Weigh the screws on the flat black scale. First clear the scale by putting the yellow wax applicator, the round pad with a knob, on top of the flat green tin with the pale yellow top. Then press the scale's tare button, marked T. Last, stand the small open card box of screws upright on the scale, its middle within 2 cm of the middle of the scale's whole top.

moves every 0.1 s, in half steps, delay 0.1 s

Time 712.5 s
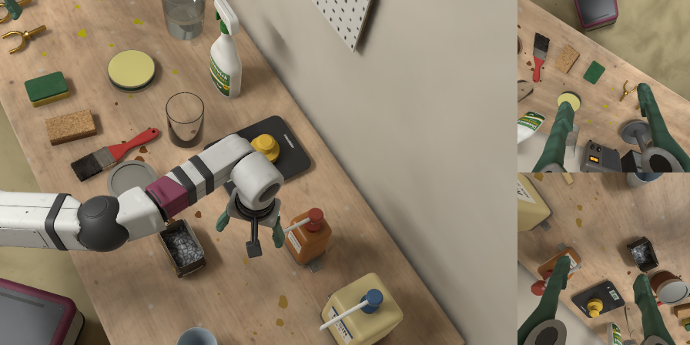C561 R521775369500600500404500526100e461724349 L383753482500600500403500526100e337714446

hold
R505486512500488494500
R513464530496470483500
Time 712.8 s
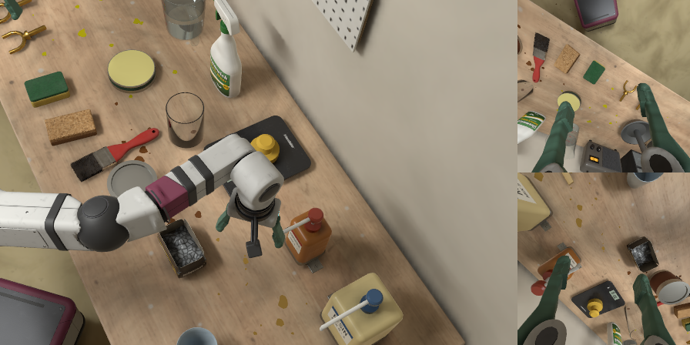C561 R521774370502600500403502523100e461723349 L383753482500600500403500526100e337714446

R518452544494458476500
R518450550492452475500e492478508
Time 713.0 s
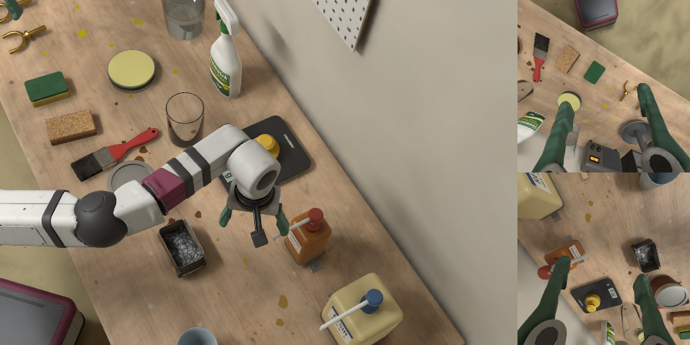C561 R523769374511599498401511507100e460719350 L384753482500600500403500526100e337713446

R519460554490444475500e500498502
R521478555486438474496e504510499
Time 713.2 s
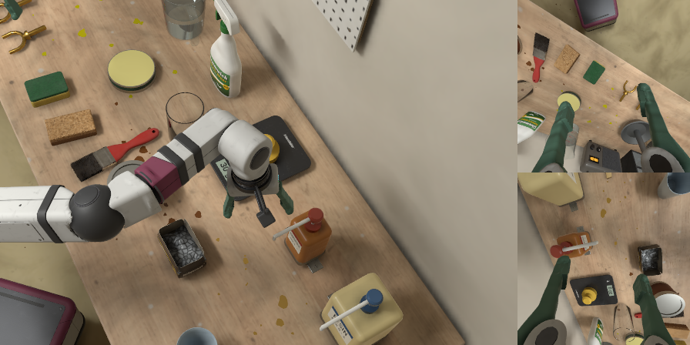C561 R525764380521598498403520486100e460718351 L383753482500600500403500526100e337713446

R522510559484432473500e509532496
R522542569482426475496e516568496
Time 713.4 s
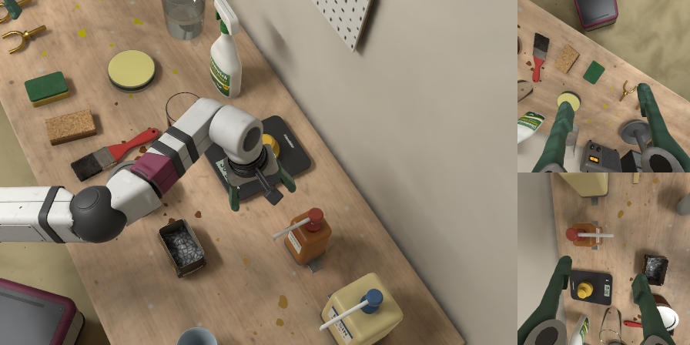C561 R527765386531595498412528460096e461721350 L383753482500600500403500526100e337713446

R516566583480420472500e520592501
R508584597481416470496 Le498506501
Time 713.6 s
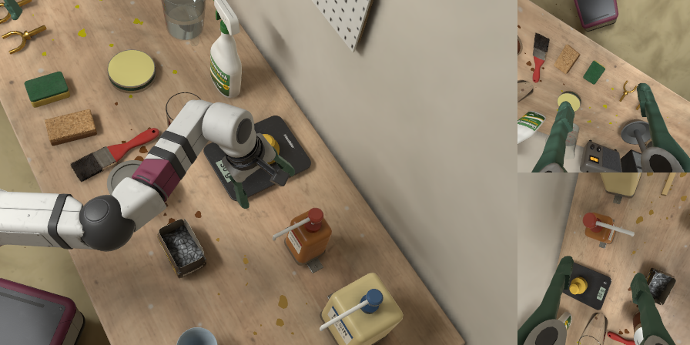C561 R529771395541591501432531434092e463731350 L383753482500600500403500526100e337713446

R500584603482416466500
R497570600485416463496
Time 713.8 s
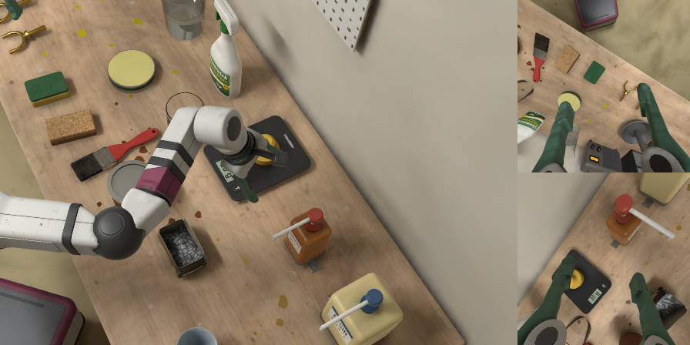C561 R529781406550586509460532414088e464744352 L384753482500600500403500526100e337713446

R498552588485422461500
R500538574486430457496
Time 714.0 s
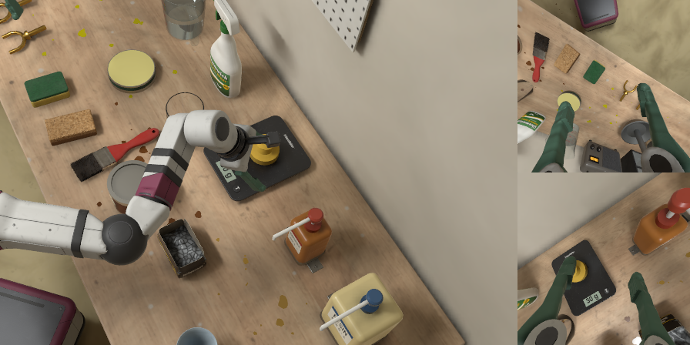C561 R529786416557580520492530405084e464754354 L383753482500600500403500526100e337713446

R500532566488438458500
R499532560490446460500
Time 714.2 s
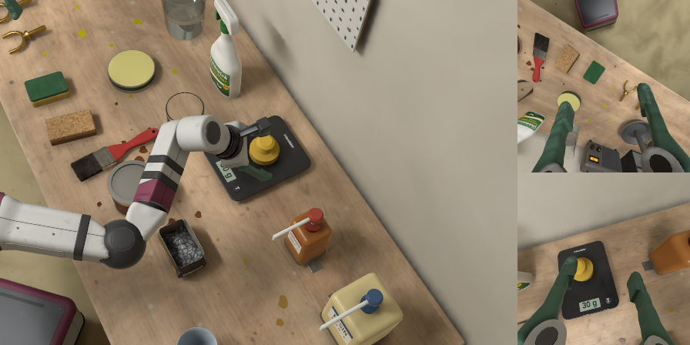C561 R529790424563571531520524405081e462762355 L383753482500600500403500526100e337713446

R494532554489454464500
R488534548490460466500
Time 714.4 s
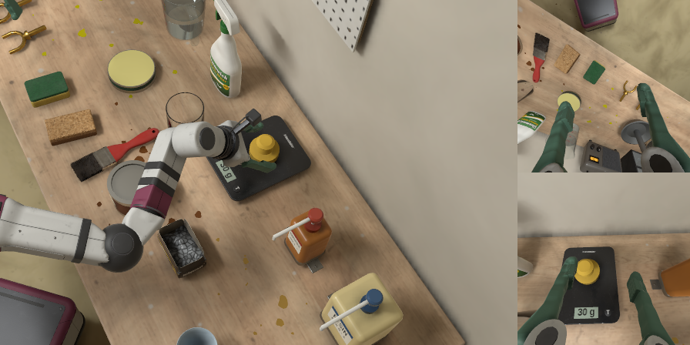C561 R529793430566564539539515409081e460769357 L383753482500600500403500526100e337713446

R482534545491466471500
R479532542492470473500 Le500508502
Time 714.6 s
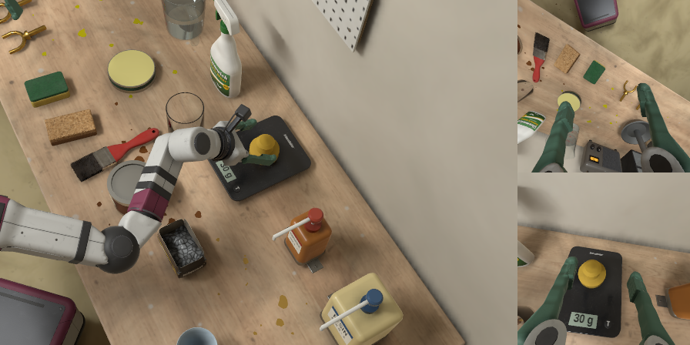C561 R527797435567558546552507415081e457775358 L383753482500600500403500526100e337713446

R481522532495480480500
L498500500
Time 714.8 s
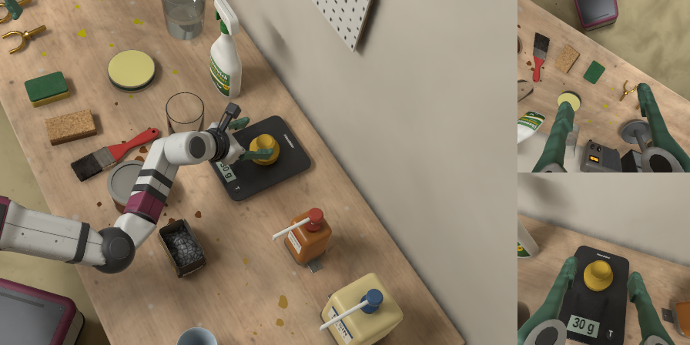C561 R525799439568554550559500420081e455780360 L383753482500600500403500526100e337714446

R498502501
hold
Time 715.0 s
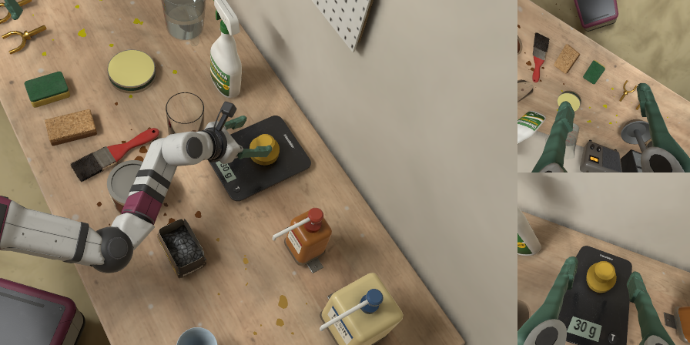C561 R525799439568553550560500420081e454780360 L383753482500600500403500526100e337713446

hold
hold
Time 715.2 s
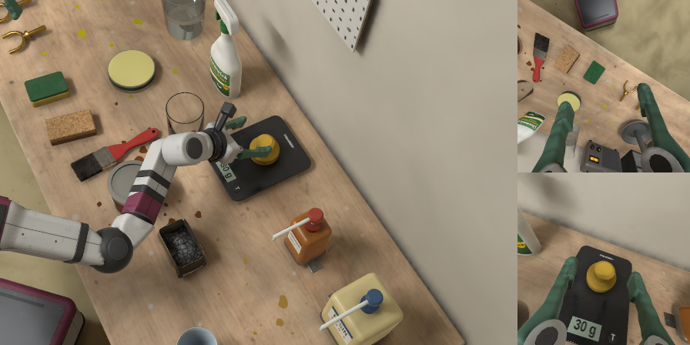C561 R525800439568553550560500420081e454780360 L383753482500600500403500526100e337713446

R513518507500500500492
R527538515500500500483
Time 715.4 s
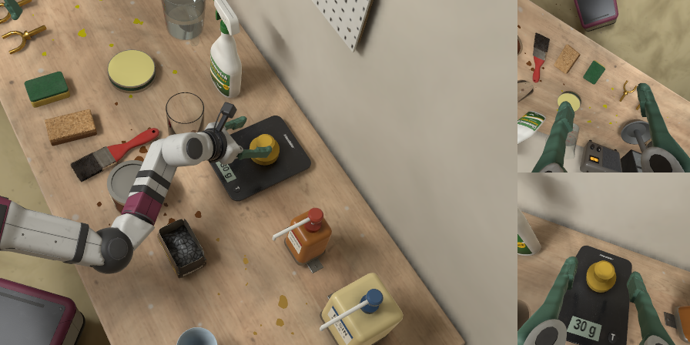C561 R526801439568553550560500420081e454781361 L383753482500600500403500526100e337713446

R534550519
R534550519500500500480
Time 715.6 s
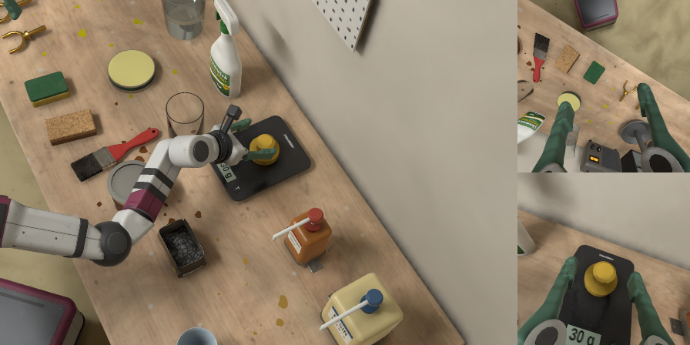C561 R530806441568553551560500420079e452783367 L383753482500600500403500526100e337713446

R525540515
R516528508
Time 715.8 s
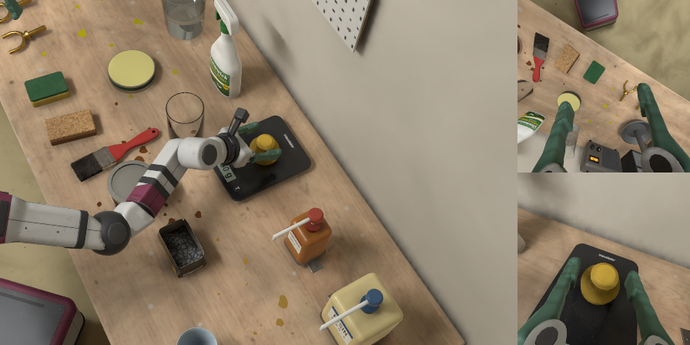C561 R533811443568554551560500420064e451784372 L383753482500600500403500526100e337714446

R507514504
hold
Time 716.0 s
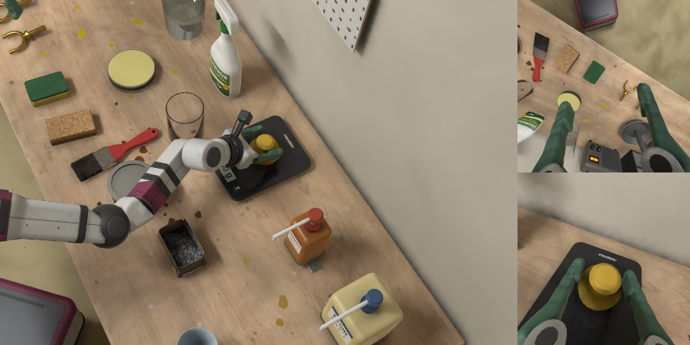C561 R534813444568553551560500420061e451784375 L383753482500600500403500526100e337714446

hold
R500500500500500500460
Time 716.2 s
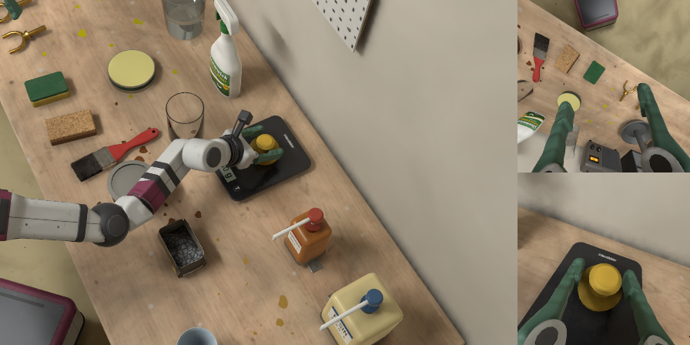C561 R534813444568553551560500420061e451784375 L383753482500600500403500526100e337714446

R500500500500500500460
R500498500500500500460
hold
